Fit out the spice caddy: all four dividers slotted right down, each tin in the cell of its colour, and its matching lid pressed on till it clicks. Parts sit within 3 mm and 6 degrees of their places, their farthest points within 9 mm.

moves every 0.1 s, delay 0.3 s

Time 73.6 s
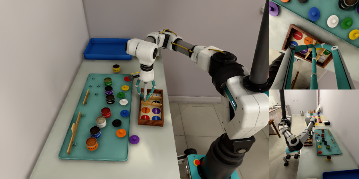C542 R514670418500600500508500600004t500492699i507504699m493504699e546621497

R501505499i502500501
R500506499
R500507499i505502503
R500509499i506503504
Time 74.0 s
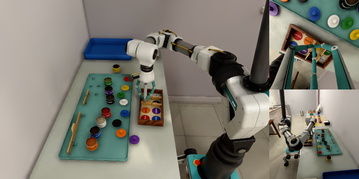C542 R514671418500600500508500600002t500492699i505504698m493504699e546621497

R500511499
R500513499i507504505
R500499499i508504505m501500501
Ri509505506
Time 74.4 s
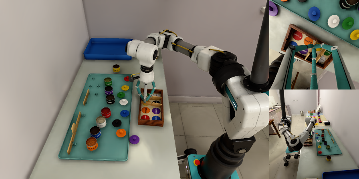C542 R514672418500600500508500600001t500491699i504502697m492504699e546622497

Ri510505506
Ri511505506
Ri512506506
hold
